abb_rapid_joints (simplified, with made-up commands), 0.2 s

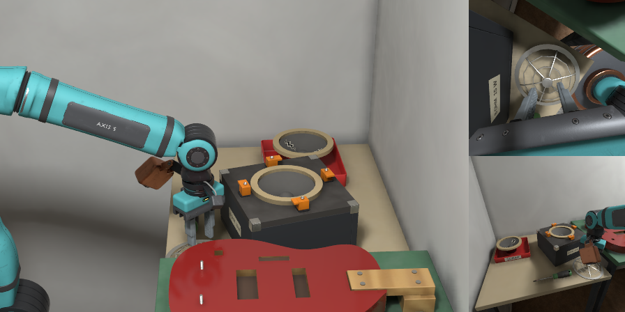R joints 31 -13 126 0 67 -127, 432 -226 832, 0 0 -100, -99 -10 0, 40. Base. Camera -357 -1456 1814, 52 72 -47, 81 -59 -2
MoveAbsJ [31.2,-12.9,126.0,-0.2,66.9,-127.0], v10, fine, tool0;
g_MoveTo 39.9;
Set_base [0.0,0.0,0.0];

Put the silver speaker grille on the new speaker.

MoveAbsJ [31.3,-11.9,128.2,-0.2,63.7,-127.1], v100, fine, tool0;
Set_base [0.1,0.1,0.0];
